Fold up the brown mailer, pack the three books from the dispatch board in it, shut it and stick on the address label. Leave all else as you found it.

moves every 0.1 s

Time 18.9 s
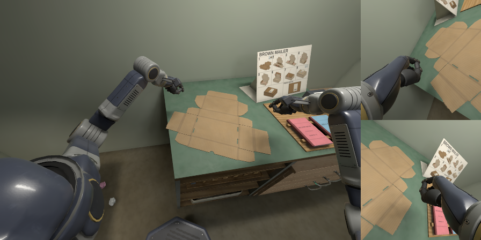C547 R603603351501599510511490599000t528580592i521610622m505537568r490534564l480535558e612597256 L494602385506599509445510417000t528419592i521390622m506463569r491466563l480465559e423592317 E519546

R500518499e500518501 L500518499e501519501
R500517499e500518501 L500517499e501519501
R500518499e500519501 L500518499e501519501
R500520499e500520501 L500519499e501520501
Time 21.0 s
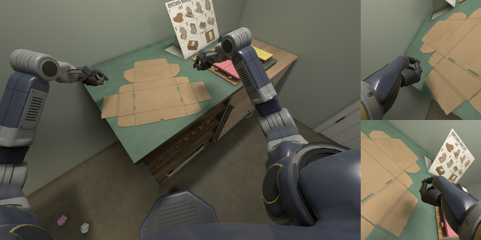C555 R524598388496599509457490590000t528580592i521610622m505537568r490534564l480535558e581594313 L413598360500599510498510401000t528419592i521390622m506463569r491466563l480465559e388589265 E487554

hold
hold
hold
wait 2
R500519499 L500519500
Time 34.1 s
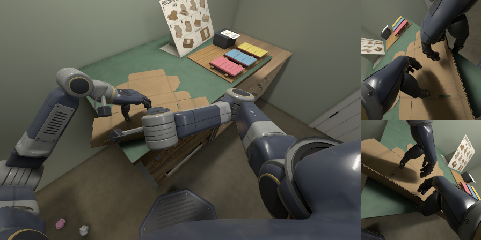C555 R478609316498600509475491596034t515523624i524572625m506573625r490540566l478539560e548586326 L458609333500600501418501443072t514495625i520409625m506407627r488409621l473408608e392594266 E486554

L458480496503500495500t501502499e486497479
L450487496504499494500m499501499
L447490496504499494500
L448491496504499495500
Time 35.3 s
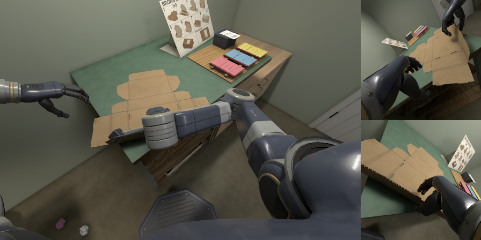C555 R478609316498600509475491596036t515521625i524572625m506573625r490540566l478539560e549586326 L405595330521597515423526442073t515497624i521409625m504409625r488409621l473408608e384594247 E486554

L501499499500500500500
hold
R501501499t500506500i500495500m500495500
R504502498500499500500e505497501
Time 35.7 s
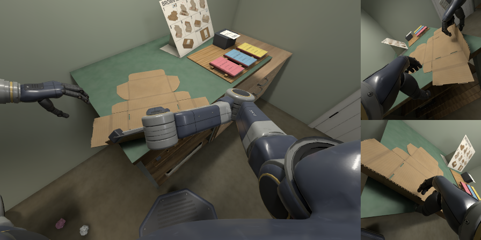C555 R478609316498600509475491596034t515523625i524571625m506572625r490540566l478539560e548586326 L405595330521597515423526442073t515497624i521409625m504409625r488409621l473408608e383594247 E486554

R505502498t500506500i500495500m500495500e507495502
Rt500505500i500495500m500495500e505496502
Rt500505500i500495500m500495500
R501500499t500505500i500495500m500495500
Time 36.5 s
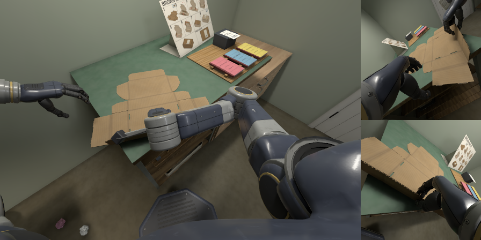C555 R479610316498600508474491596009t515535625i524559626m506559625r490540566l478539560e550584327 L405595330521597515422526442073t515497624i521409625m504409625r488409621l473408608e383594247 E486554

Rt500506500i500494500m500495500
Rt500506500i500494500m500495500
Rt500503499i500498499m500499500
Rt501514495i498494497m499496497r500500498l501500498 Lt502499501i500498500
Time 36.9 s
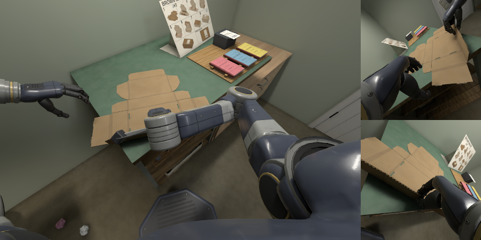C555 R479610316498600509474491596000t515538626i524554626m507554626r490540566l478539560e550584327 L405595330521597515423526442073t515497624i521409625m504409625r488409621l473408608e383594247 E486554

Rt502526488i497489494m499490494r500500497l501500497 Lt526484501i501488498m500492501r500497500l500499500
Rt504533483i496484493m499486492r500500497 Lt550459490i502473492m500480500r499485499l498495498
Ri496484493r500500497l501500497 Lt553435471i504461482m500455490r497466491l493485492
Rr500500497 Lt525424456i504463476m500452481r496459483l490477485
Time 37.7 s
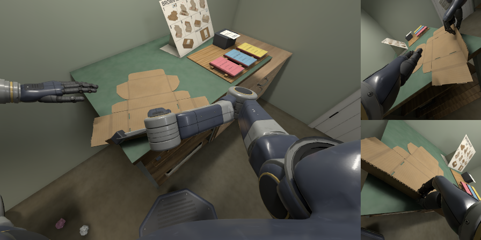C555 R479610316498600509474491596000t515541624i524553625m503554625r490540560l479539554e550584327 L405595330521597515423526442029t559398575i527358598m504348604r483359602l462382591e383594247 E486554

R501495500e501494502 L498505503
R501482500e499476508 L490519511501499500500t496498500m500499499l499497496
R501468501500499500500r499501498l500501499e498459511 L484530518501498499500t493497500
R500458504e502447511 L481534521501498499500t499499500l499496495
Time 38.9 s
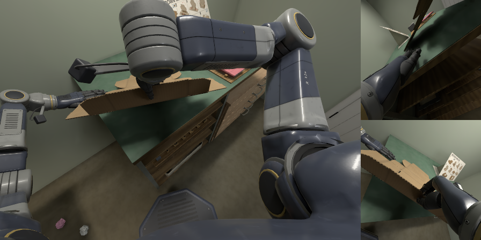C555 R479570322498600508469491595000t514542624i521554626m502553624r490543556l478541551e557536327 L394627353525595519426531440030t556396574i527357597m504346602r482355597l460380588e391596262 E486554

L549502521500503501500
Rt503530485m497488494 L549499519500502500500e512504514
R501508497 L550499518501502500500e512503513
R503530494 L550499518501502500500e513502515
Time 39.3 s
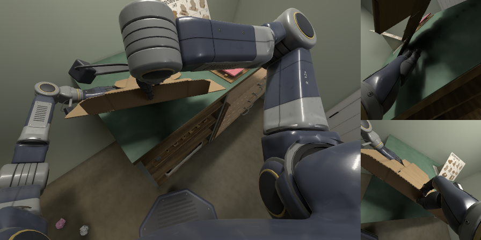C555 R478570322497600509469491595000t515542624i521554626m507554625r490543556l478542551e557536327 L415628363525595518423531443030t556396574i527357597m504346602r482355597l460380588e397598268 E486554

R504548491m499487493 L543498516501502499500
R504553489 L524496510503501496500
R503552489e496523505 L509494504504501494500
R503549489e497520504 L504493502505501494500
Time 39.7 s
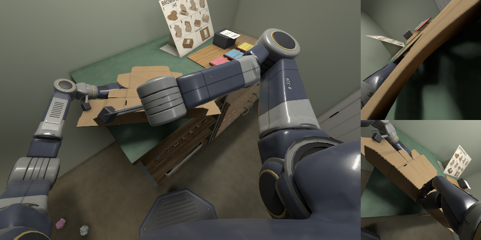C555 R480593318497600509469491595000t515542624i521554626m506553625r490543556l478542551e555546329 L430627369530593520423536447030t556396574i527357597m504346602r482355597l460380588e400599272 E486554

R503544490e497521504 L505493502505501494500
R503535493e498518503 L505494503504502493500
R502524496e499511502 L504495503504502495500i500499500
R501511498
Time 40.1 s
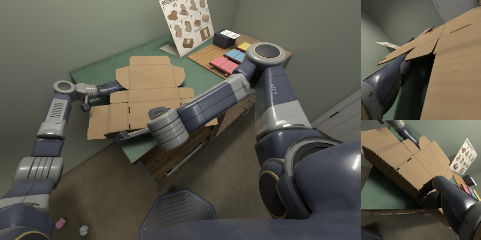C555 R481609315497600509469491595000t515541624i521554626m506553625r490543556l478542551e554553330 L432624371538589525426546451030t556396574i527357596m504346602r482355597l460380588e402600273 E486554

R501502498 L501497499501500499500i500500501
Li499500500
Li499501501
Rt501519492i499488495m500493496 Li499502502
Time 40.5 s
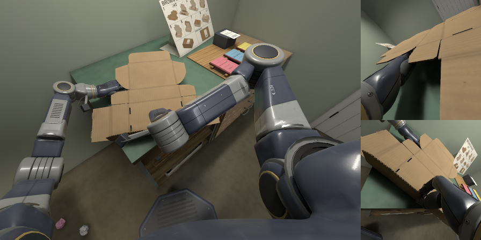C555 R481609315497600509469491595000t515541624i521554626m506552624r490543556l478542551e553553331 L432624371539588526426547452030t556396574i526357598m504346602r482355597l460380588e402600273 E486554

Rt500503499i500498499m500499499 Li500500499
Rt500499500i500501500m500501500
Rt500498500i499503500m500503500
Rt500498499i499504500m500504500 Li501500500
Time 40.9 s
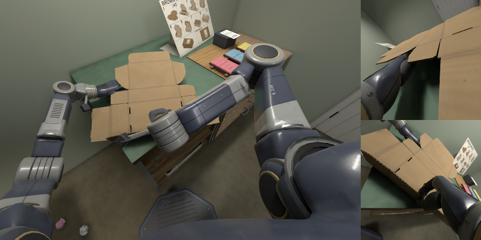C555 R481609315497600509469491595003t515538625i521556626m506555624r490543556l478542551e553553331 L432624371539588526426547452030t556396574i526357597m504346602r482355597l460379588e402600273 E486554

Rt500494499i500506500m500507500r500499501l500499501 Li501499500
Rt500486500i501513500m500514501r500499502l500500503
Rt500480500i502519500m500521501r500498506l500499504
Rt500476500i502523500m500520501r500499504l501497504
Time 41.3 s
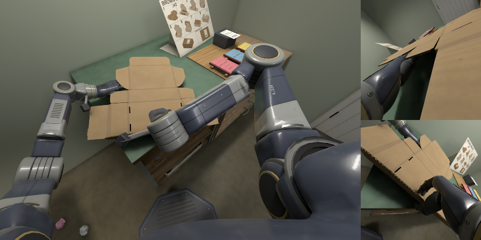C555 R481609315497600509469491595036t515522624i522573626m506573625r490541560l478541554e553553331 L432624371539588526426547452030t556396574i527356596m504346602r482355597l460379588e402600273 E486554

Rt500474500i502526500m500526500r500499507l501498505
Rt500479500i501520500m500522500r500499505
Rt500486500i501513500r500499503
Rr500500502l501500501 Li500500499
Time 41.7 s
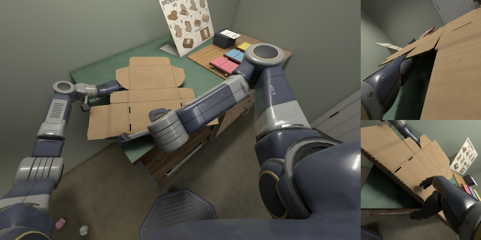C555 R481609315497600509469491595086t515497625i524598626m506597625r490540565l478539559e553553331 L432624371539588526426547452030t556396574i527356597m504346602r482355597l460379588e402600273 E486554

Rr500500501
hold
Li500500499
R499491499500501500500 Li499501500
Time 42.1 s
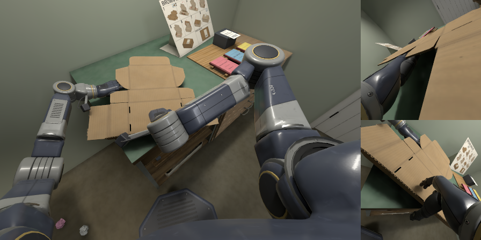C555 R481609315498600508469491595088t515495625i524599626m506598625r490540566l479539559e553553331 L432624371539588526426547452030t556396574i527357596m504346602r482355597l460379588e402600273 E486554

R497470499500505500500e493480499 Li499501501
R495456499500506500500e492463496 Li500499499
R494462499500501499500e496469495 Li500498498
R495476501501494497500e504483497 Li500499499
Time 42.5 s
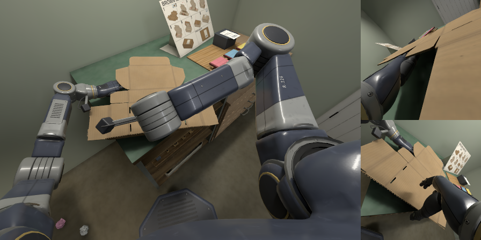C555 R478594315499600509472491596088t515495625i524599626m506598625r490540566l479539559e551543329 L432624371539588526426547452030t556396574i527356595m504346602r482355597l460379588e402601273 E486554

R497490505501487496500
R498498508501483496500 Ll500498497
R498501507502482496500
R497501507502481496500e517512500
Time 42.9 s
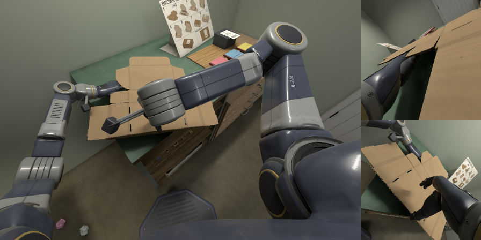C555 R477593318503599511448492585088t515495625i524599626m506598625r490540566l479539559e557542329 L432624371539588526426547452030t556396574i526356596m504346602r482355597l461379588e402600273 E486554

R497502506501481496500
R497502507501482496500
R498501507502482496500 Li500500501
R498501506502482496500
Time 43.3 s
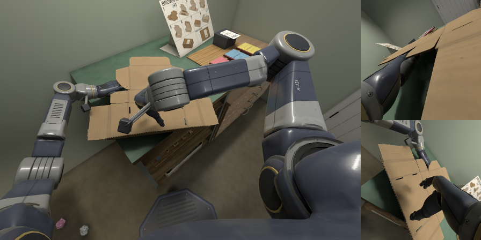C555 R476594322506599515426495567088t515495625i524599626m506598625r490540566l479539559e564546328 L432624371539588526426547452030t556396574i526356596m504346602r482355597l461379588e402600273 E486554

R497501506501481496500e516505498 Li500501502
R497502506501481496500e512503497
R498504506502482496500 Li501500500
R498506506503482497500
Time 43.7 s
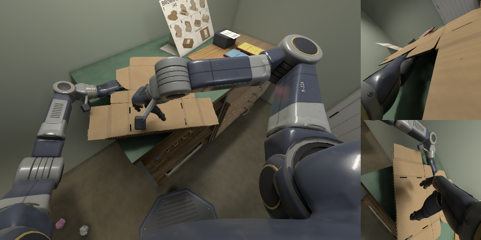C555 R474595325508598519410499544088t515495625i524599626m506598625r490540566l479539559e569548327 L432624371539588526426547452030t556396574i527357597m504346602r482355597l461379588e402600273 E486554

R499511505504482498500
R500515504506483498500
R500519503507483498500 Li500500499
R500521502508482499500e509512497
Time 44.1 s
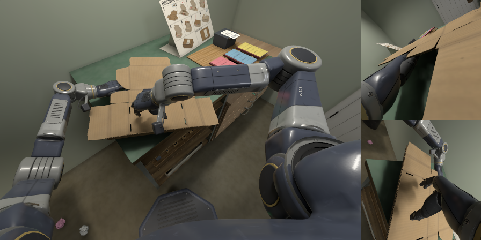C555 R474602327505595529402499518088t515495625i524599626m506598625r490540566l479539559e573553327 L432624371539588526426547452030t556396574i527357597m504346602r482355597l461379588e402600273 E486554

R500522502508482499500e509510497 Li499500500
R501522503507484499500 Li499501501
R501523502506486499500
R501523501505489500500i500500499
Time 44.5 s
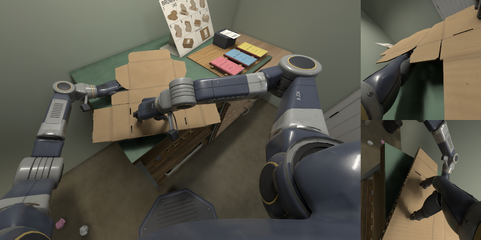C555 R473611329499592539400500497088t515495625i524599626m506598625r490540566l479539559e576558326 L432624371539588526426547452029t556396574i526358598m504346602r482355597l461379588e402600273 E486554

R500522500
R501522499 Lt499500500
R501518500i503500500 L500498500t500499499
Rt502500500i505500500 Lt499498498i500499499
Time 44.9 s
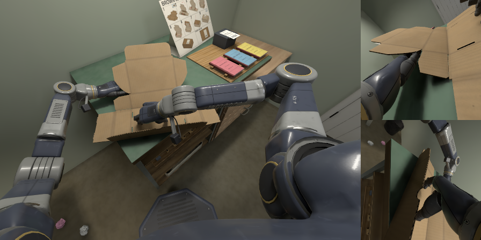C555 R472616329494591541400497492089t513494624i519598625m506598625r490540566l479539559e578563325 L432624371539588526426547452029t555397576i526358598m504346602r482355597l461379588e402600273 E486554

Rt503501500 Lt500499498
Rt504501500i507500501 Lt501499498
hold
Rt504501501i507500501 L505496501499501501500t503500498
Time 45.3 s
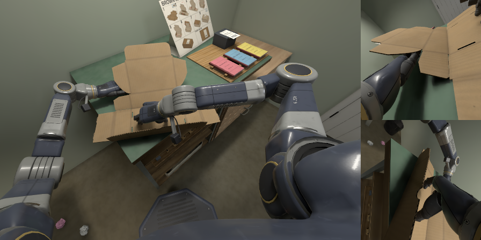C555 R472616330494591541400497492089t513494624i520598625m506598625r490540566l479539559e578563325 L432624372539588526426547452029t554396575i526357597m504346602r482355597l461379588e402600273 E486554

R502511500t504501501 L515488506498505502500
Rt505502501i507501500 L524482508497508504500t503500498
L527480505497508505500t503500498
R503511500500500496500i508501500 L524481497497508506500
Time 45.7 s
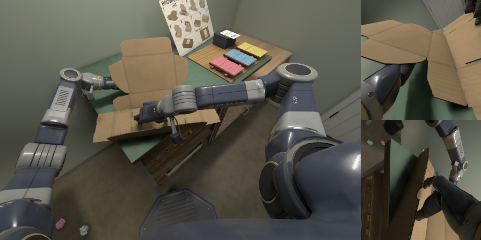C555 R472616330494591541400497492088t514495624i521598625m506598625r490540566l479539559e578563325 L441617374536591518419540458029t556396573i526357597m504346602r482355597l461379588e404594280 E486554

R504512500503501496500t505502500i508501500 L519482485498508506500
R504512500505501497500i509500500e497502501 L516487475498507506500e492498494
R505512500506501497500 L514497472498507505500e492503489
R505512500506501497500t505500500i509498501 L514507473498508504500t503501500e496508490
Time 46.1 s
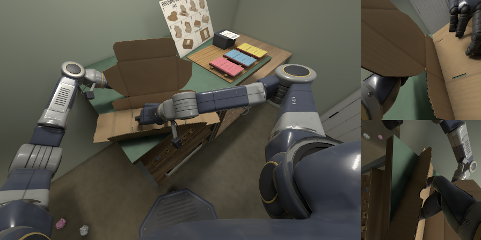C555 R473616330494587549400497493088t515497624i523601625m506598625r490540566l479539559e578564326 L448614364530595512412533466028t554394573i526357597m504346602r482355597l461379588e402593279 E486554

R505512500506501497500 L512514476499508502500t504502501e499511491
R506512501506501497500t504498500i508496501 L509516480500508501500
R506512501506502497500i508494501 L506517483501507499500
R505512502505502497500t504496500i508493501 L505517485501506498500t505503502
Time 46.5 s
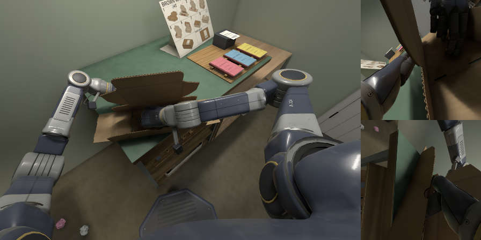C555 R474616330494581558400497494088t515498625i524604624m506598625r490540566l479539559e578567325 L452621355532595508409533476027t553394573i526357597m504346602r482355597l461379588e402599275 E486554

R504511502i507490502 L505515488501504497500t505503502
Rt505496500i506489502 L504514490501503497500
Rt505496500i506488503 L503513491501501498500t505504502
Ri506487503l500500501 L503512492501501499500t506504503
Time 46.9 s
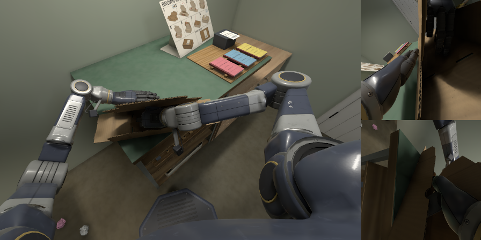C555 R474616330493580559400496493090t514496625i524604624m506598625r490540566l479539559e578568325 L453625351537593508410537478026t550393572i526357597m504346602r482355597l461379588e403604271 E486554

Ri506486503 Lt510506503
Rt504496499i505489503 L502507498t510506504
Rt502503501i501492502m500498500r500500499l500500499 Lt512507504
Rt501508501i500491502m500496500r500500497l500500497 Lt515508505
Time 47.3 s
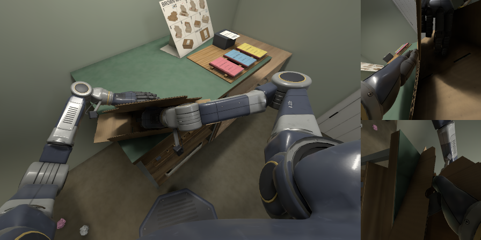C555 R474616330493580559400496493091t514495625i523604624m506598625r490540566l479539560e578569325 L454626350539592507411539478026t548393571i526357597m504346602r482355597l461379588e404605271 E486554

Rt501512502i500489502m500494500
Rr500500497l501500497 Lt516509506
Rt503508501m500499500r500500497
Rt504504500i503490502m500502500r500500497l501501498 L501506498503501503500t516510506
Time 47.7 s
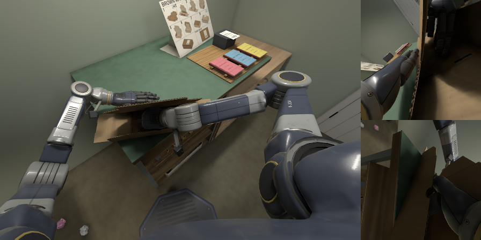C555 R474617330493581559400497493084t511500625i520605624m506593625r490540562l479539556e578568325 L454625351539592507411539477026t550393572i526357597m504346602r482355597l461379588e403605271 E486554

Rt504501500m500503500r500500497l500500498
Rt504500500i503491502m500503500r500501498l500501498 Lt517511506
Rt504499500m500503500l500501499 Ll500501500
Ri503492502r499501501l500500501 Lt518512506
Rt504498500r499500502l500500502 Lt519513506
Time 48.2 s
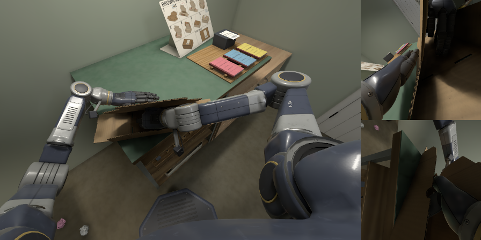C555 R474617330493580559400497492087t511499625i520605623m506596625r491541559l479540554e578568325 L454625351539592507411539477027t550394573i526357597m504346602r482355597l461380589e403605271 E486554

Rr500500503l500499503 Ll499496495
Rm500501500 L501508498t520513505
Rt504497500r500500502l500499502 Lt521513505
Lt523514504
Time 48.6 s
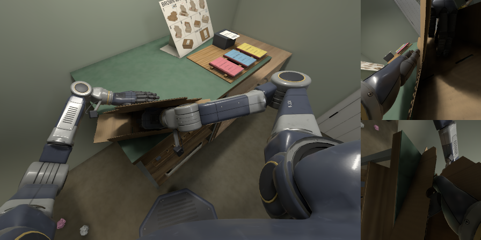C555 R474617329493580559400497492088t511499625i520605623m506598625r490541563l479539557e578568325 L454625351539592507411539476029t552396574i526357597m504346602r482355597l461380588e403605271 E486554

Rr500500502 Lt522514505
Rl501500501 Lt522515505
Ri503493503 Lt521514504
Lt521513504
Lt522515505
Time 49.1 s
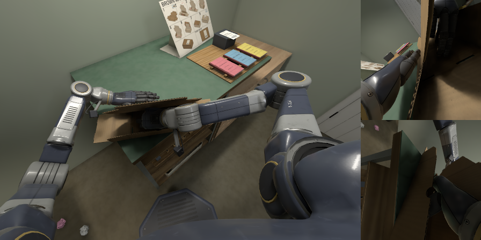C555 R474617329493580559400497492088t511498625i520605624m506598625r490541565l479539558e578568325 L454625351539592507411539476030t553397575i526357597m504346602r482355597l461379588e403605271 E486554

R503508505 Lt523515503
Lt517511504
L497504500504502504500t521513504
Rt504499500 L489494509503500506500t515509505
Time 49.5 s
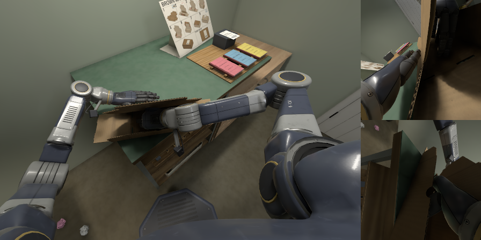C555 R474617329493580559400497492089t511498625i520605624m506598625r490541565l479539558e578568325 L454625351538592506411539476031t554398575i526357597m504346602r482355597l461379588e403604271 E486554

Ri504492502 L477488517503497506500t512508505
L466489520503495504500t506506505
L458493517502493502500t498501503e489484503
Rt504498500 L451497510502491501500t498498499
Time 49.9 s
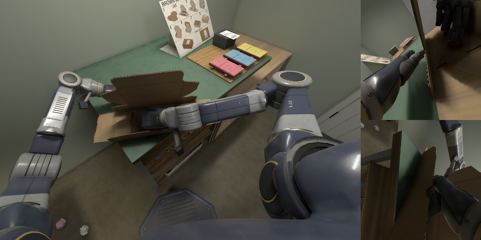C555 R474617330493581559400497492089t511498624i520605624m506598625r490541565l479539558e578568325 L443621358533594509411534471038t564405580i526357597m504346602r482355597l461379588e400597275 E486554

R503505505497503496500 L447497503502491500500t497496497
R504498506491502495500 L448492497503494501500t497495496
R505492508486502495500i503492502 L452484492504497502500t496495496
R508489509484501496500t502498500m500501500r500500501l500500501 L457474486505499502500t496496496e482486488
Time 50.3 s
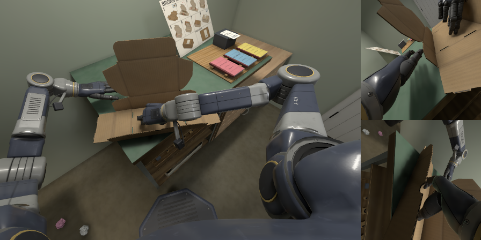C555 R476615331496587549400500494088t514496624i523601625m506598625r490541565l479539558e580562324 L418617358530594517414535462032t559399577i526357597m504346602r482355597l461379588e395594270 E486554

R509489509483500498500t501499500e509476496 L460467481506500503500t496497498e488491493
R509489509483500499500 L461465479506501503500t498498499e483483488
R509489510484500499500 L468472483505501502500
R509490510484499499500 L482485491
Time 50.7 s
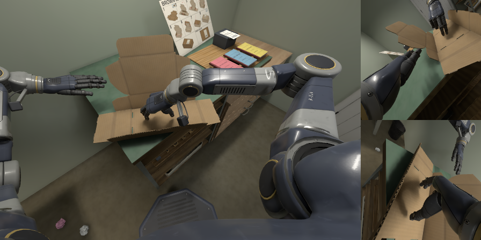C555 R480611335499597526400500493088t515495624i524598625m506599625r490541566l479539559e584555322 L401603351527593525413535466030t556396575i526357597m504346602r482355597l461379588e387587264 E486554

R509491510483499499500 Lt501500500l500501500
R510492510483499499500e499508501 L501500500500500501500t499500500
R509493508486499499500
R505496503492499499500 L501500499l499496495
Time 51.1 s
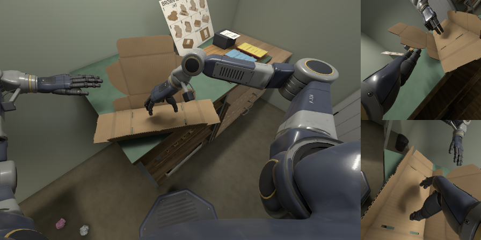C555 R483608338500600502400500491088t515495624i524598625m506599625r490541566l479539559e584559322 L399602350526593525412534466029t555396574i526357597m504346602r482355597l461382591e386587264 E486554

hold
hold
hold
Lt502501500i500500501
Lt516514508i500507508m501505505r500505505l500501500
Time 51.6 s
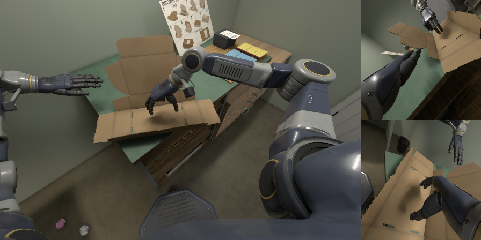C555 R484608338500600500400500491088t515495624i524598625m506599625r490541566l479539559e584559322 L399602350526593525412534466030t555396574i526357597m504346602r482355597l461380588e387587264 E486554

Lt523541526i499516515m501517514r502535521l501513509
Lt506570542i498531523m502534520r505583512l508552514
Lt465588543i498529519m501536517r507595471l516576487
Lt444576525m501525509r506564451l515561461
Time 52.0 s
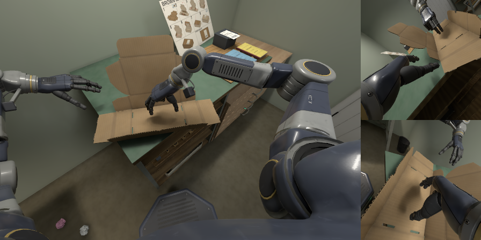C555 R484608338500600500400500491088t515495624i524598625m506599625r490541566l479539559e584559322 L399603350526593525412534466057t574448608i525380617m506373620r486419618l465417605e387587264 E486554

Lt451547506i499509504m500515503l514526462
Lt475523497l506503482
Lt489509497r500500494l501501494
Lr500499495l501500496
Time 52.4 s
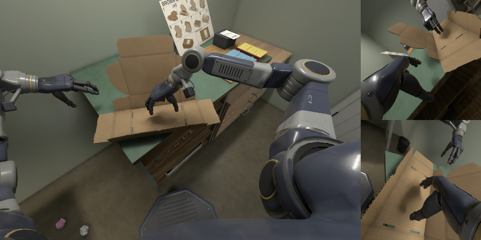C555 R484608338500600500400500491088t515495624i524598625m506599625r490541566l479539559e584559322 L399603350526593525412534466096t518511623i524394624m506394625r490461570l479462563e387587264 E486554

Ll500499497
Lt499500500l500500499
Ll500500499
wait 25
R501512499 L518512508501508500500t500489501i500510501m500506500
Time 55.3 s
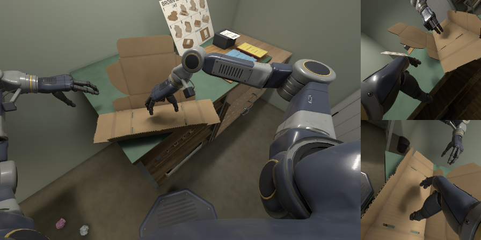C555 R484608338500600500400500491088t515495624i524598625m506599625r490541566l479539559e584559322 L399603350526593525412534466096t515512623i524394624m506394625r490460566l479461560e387587264 E486554

R502524500 L536523516503514501500t500483501i500516501m500512500
R503523501 L547520517504511501500t500484501i500514501m500512500
R502517500e502506499 L547510510505505502500t500486500i500512500m500512500
R501512498 L536503490506501503500t500493500i500505500m500512500e502523484
